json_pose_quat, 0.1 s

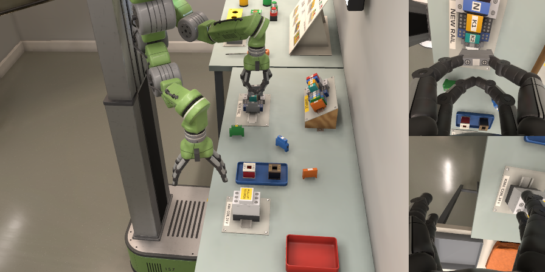R 240 -493 145, 0 0 -100, 98 19 0, 126, tips 18 -74 147, 18 74 147, -18 74 147, -18 -74 147. L 371 15 131, -1 0 -100, 99 14 -1, 31, tips 19 22 146, 18 -25 146, -18 -6 145, -18 3 145. Base. Camera 487 -1551 1142, -16 77 -62, 99 15 -7
{"right": {"position": [0.240, -0.493, 0.145], "rotation": [0.002, -0.636, -0.771, -0.001], "gripper": 0.126, "thumb": [0.018, -0.074, 0.147], "index": [0.018, 0.074, 0.147], "middle": [-0.018, 0.074, 0.147], "ring": [-0.018, -0.074, 0.147]}, "left": {"position": [0.371, 0.015, 0.131], "rotation": [0.003, -0.657, -0.754, 0.003], "gripper": 0.031, "thumb": [0.019, 0.022, 0.146], "index": [0.018, -0.025, 0.146], "middle": [-0.018, -0.006, 0.145], "ring": [-0.018, 0.003, 0.145]}, "base": [0.000, 0.000, 0.000]}

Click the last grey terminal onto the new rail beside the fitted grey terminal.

{"right": {"position": [0.240, -0.494, 0.145]}, "left": {"position": [0.357, -0.003, 0.101], "rotation": [0.006, -0.698, -0.716, 0.013], "gripper": 0.016, "thumb": [0.019, -0.007, 0.131], "index": [0.018, 0.018, 0.124], "middle": [-0.018, 0.033, 0.116], "ring": [-0.018, -0.035, 0.115]}}
